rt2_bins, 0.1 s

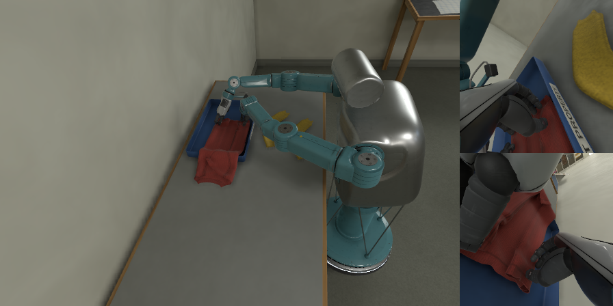R 760 -210 34, 37 -8 -93, 20 98 0, 15, tips 15 34 124, 21 67 125, 4 63 125. L 627 -209 34, 27 6 -96, -22 98 0, 20, tips 16 -31 124, 21 -67 125, 4 -65 124. Base. Camera 331 865 962, 25 -65 -72, -96 -23 -12

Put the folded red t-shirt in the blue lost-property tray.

0 128 129 135 129 129 127 196 128 124 128 128 129 128 128 131 128 128 128 135 128 128 129 171 128 131 128 128 126 128 128 125 128 128 128 128
